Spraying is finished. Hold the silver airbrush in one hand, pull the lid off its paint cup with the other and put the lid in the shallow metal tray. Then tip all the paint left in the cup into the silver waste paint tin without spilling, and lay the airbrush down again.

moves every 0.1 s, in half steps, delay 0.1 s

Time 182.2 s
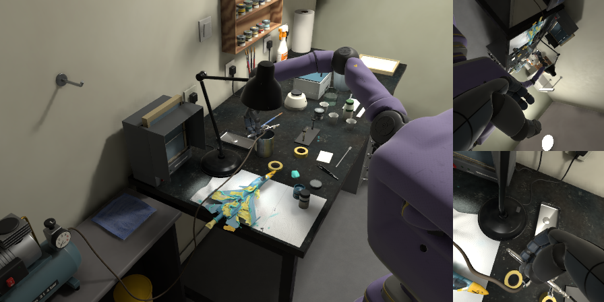C536 R526693546528578444456562565004t517531605i526550606m507550606e599627548 L552654332503415552486448415031t516483605i526437607m507437607e624677300

hold
hold
hold
hold
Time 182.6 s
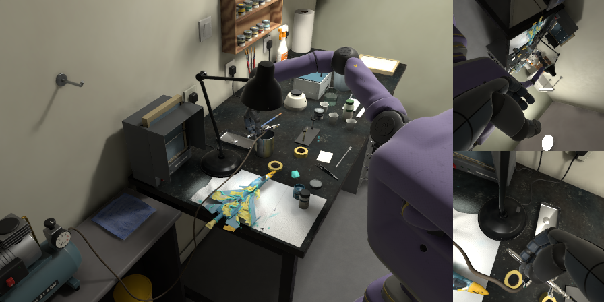C536 R526693546528578444456562565004t517531605i526550606m507550606e599627548 L552654332503415552486448415031t516483605i526437607m507437607e624677300

hold
hold
hold
R504494498503500502500
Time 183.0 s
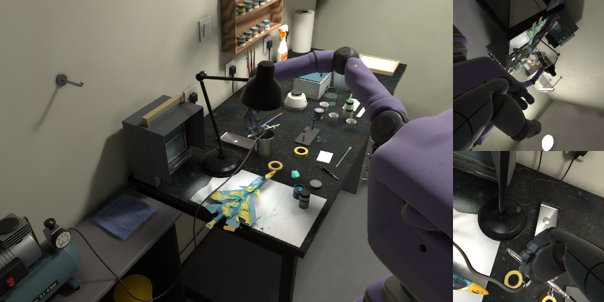C536 R526693546528578444456562565004t517531605i526550606m507550606e599627548 L552654332503415552486448415031t516483605i526437607m507437607e624677300

R505494496506500505500
R506490495511498508500
R508488493516496512500
R512486491521494515500t504533481i500475483
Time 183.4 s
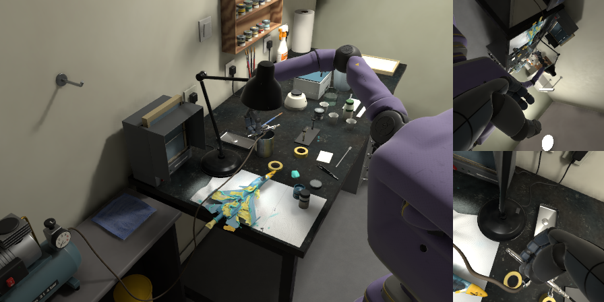C536 R526692545525583449453556568004t517531605i526550606m507550606e602624548 L552654332503415552486448415031t516483605i526437607m507437607e624677300

R513486490526492519500
R513484490526492522500
R513484490526492522500
R513486490529492521500e520458480
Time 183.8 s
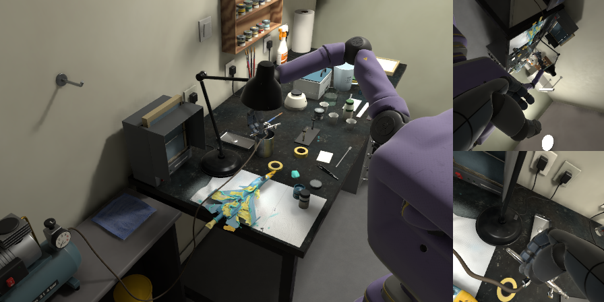C536 R528690544514593467442535574004t517531605i526550606m507550606e609615545 L552654332503414552486448415031t516483605i526437607m507437607e624677300

R510488490529494521500e514460478
R505488494528494523500
R500490500528492523500
R492494504528494523500
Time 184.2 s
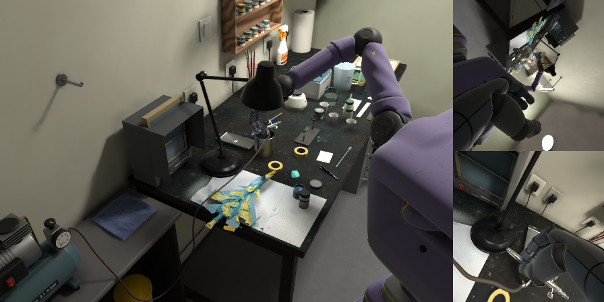C536 R529688543501599486435511575004t517531605i526550606m507550606e612609542 L552654332503414552486448415031t516483605i526437607m507437607e624677300

R484498505527494525500
R474502505525496526500
R464504501525496526500
R454510491524498525500
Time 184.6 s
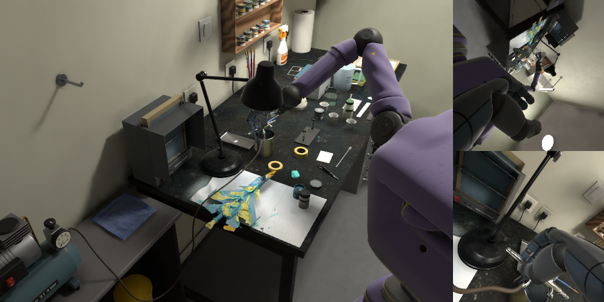C536 R523689544480598508433481571004t517531605i526550606m507550606e611614545 L552654332503414552486448415031t516483605i526437607m507437607e624677300

R445516480521498523500
R435522467514500518500
R429528458508504513500
R429530448500508507500
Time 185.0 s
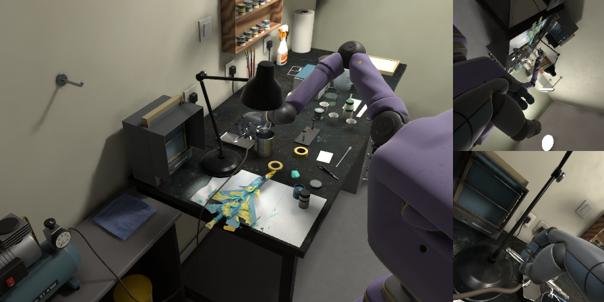C536 R510693539466592520436462568004t517531605i526550606m507550606e597629548 L552654332503415552486448415031t516483605i526437607m507437607e624677300

R430532440493508500500
R430534436485510494500
R433534433482512491500
R435532430480512487500
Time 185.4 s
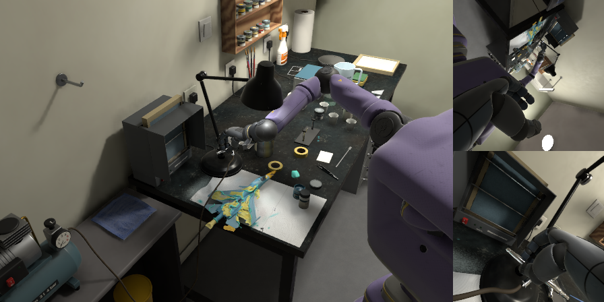C536 R494702526469594515441469575004t517531605i526550606m507550606e580654545 L552654332503415552486448415031t516483605i526437607m507437607e624677300

R440532430477512483500
R446534435477512483500
R452536440478510486500e438558426
R464534451481508489500
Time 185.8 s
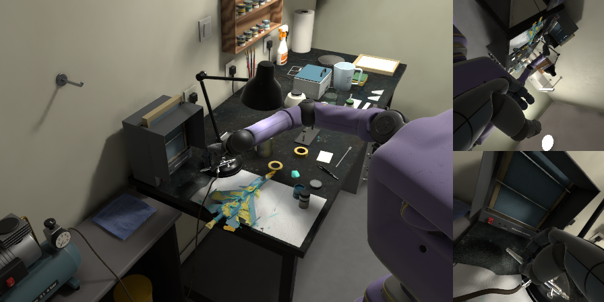C536 R481710511482598501446489584004t517531605i526550606m507550606e566673530 L552654332503414552486448415031t516483605i526437607m507437607e624677300

R478532466487506490500
R487530480
R496522492498500499500
R501514498
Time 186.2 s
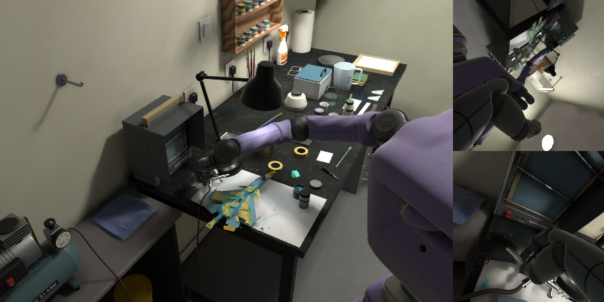C536 R476718504488599493449499586004t517531605i526550606m507550606e562677524 L552654332503414552486448415031t516483605i526437607m507437607e624677300

R502506501
R502500501
R503498500
R503496500
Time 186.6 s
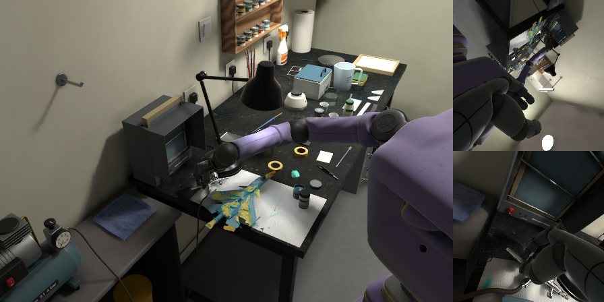C536 R476720504488599493449500586004t517531605i526550606m507550606e562678523 L552654332503414552486448415031t516483605i526437607m507437607e624677300

hold
hold
hold
hold
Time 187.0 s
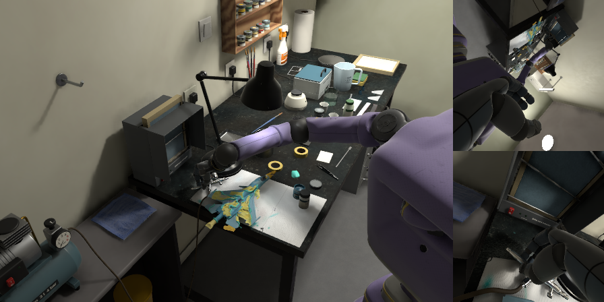C536 R476720504488599493449500586004t517531605i526550606m507550606e562678523 L552654332503414552486448415031t516483605i526437607m507437607e624677300

R504494501
hold
hold
hold
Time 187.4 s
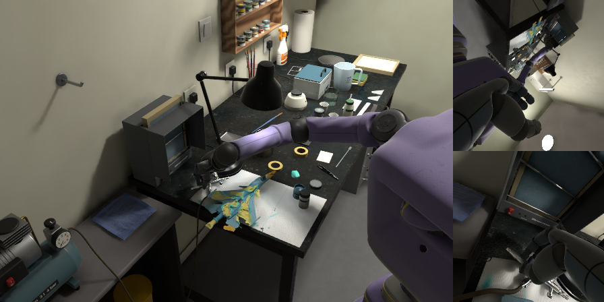C536 R476720504488599493449500586004t517531605i526550606m507550606e562678524 L552654332503414552486448415031t516483605i526437607m507437607e624677300

hold
R501498498
R501500498
R503502500
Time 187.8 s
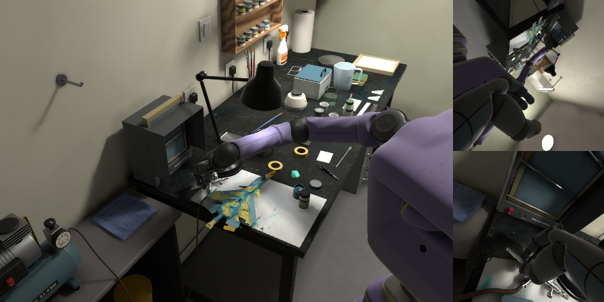C536 R476720504488599493449500586004t517531605i526550606m507550606e562678523 L552654332503414552486448415031t516483605i526437607m507437607e624677300

R503504500
R503504500
R503506500
R503506500497502500500
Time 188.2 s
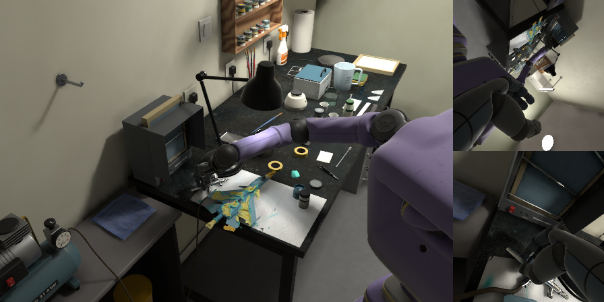C536 R476721504488599493449500586004t517531605i526550606m507550606e562678523 L552654332503414552486448415031t516483605i526437607m507437607e624677300

R503506500
R503504500500500500500t505536479i500475484m500485493
R504502498
R503496500
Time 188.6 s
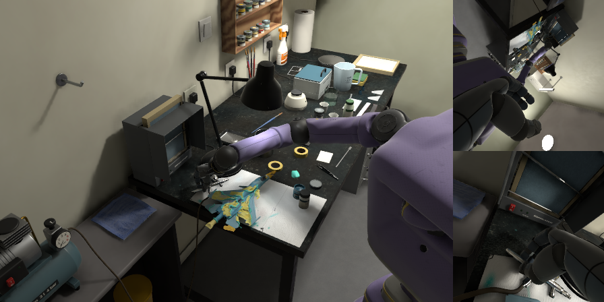C536 R476723504488599493449500586003t517531605i526550606m507550606e562679523 L552654332503414552486448415031t516483605i526437607m507437607e624677300

hold
hold
hold
hold
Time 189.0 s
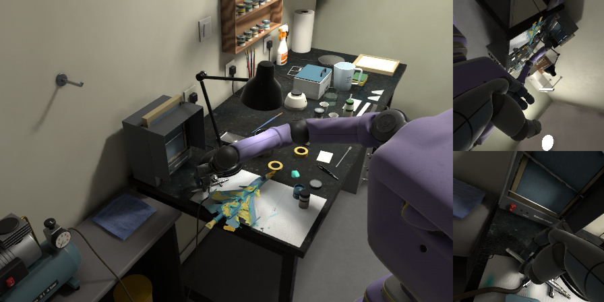C536 R476723504488599493449500586004t517531605i526550606m507550606e562679523 L552654332503414552486448415031t516483605i526437607m507437607e624677300

hold
Rt504533482i500477486m500487494
Rt502517493i500490494m500496498
Rt500496500i500505499m500507500
